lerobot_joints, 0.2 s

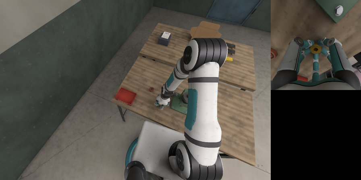R joints -19 49 122 -1 9 -139, 432 128 20, 0 0 -100, -93 36 0, 30, tips 0 -23 146, 22 -7 146, 13 18 147, -14 19 146, -22 -8 147. Torso joints 754. Camera 6 210 923, 47 16 -87, 33 -94 0
{"j1.pos": -18.9, "j2.pos": 48.7, "j3.pos": 122.3, "j4.pos": -0.7, "j5.pos": 9.0, "j6.pos": -139.2, "grip.pos": 19, "thumb_x.pos": 0.0, "thumb_y.pos": -22.5, "thumb_z.pos": 146.0, "index_x.pos": 21.7, "index_y.pos": -7.2, "index_z.pos": 146.4, "middle_x.pos": 13.1, "middle_y.pos": 18.5, "middle_z.pos": 146.6, "ring_x.pos": -13.9, "ring_y.pos": 18.9, "ring_z.pos": 146.0, "little_x.pos": -21.8, "little_y.pos": -7.7, "little_z.pos": 146.5, "t1.pos": 754.4}

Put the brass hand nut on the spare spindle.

{"j1.pos": -18.9, "j2.pos": 44.2, "j3.pos": 124.4, "j4.pos": -0.6, "j5.pos": 11.4, "j6.pos": -139.4, "grip.pos": 9, "thumb_x.pos": 0.0, "thumb_y.pos": -9.5, "thumb_z.pos": 139.0, "index_x.pos": 1.2, "index_y.pos": -0.1, "index_z.pos": 133.8, "middle_x.pos": 0.5, "middle_y.pos": -0.1, "middle_z.pos": 134.1, "ring_x.pos": -2.3, "ring_y.pos": 2.3, "ring_z.pos": 134.5, "little_x.pos": -1.3, "little_y.pos": -0.5, "little_z.pos": 133.9, "t1.pos": 754.6}
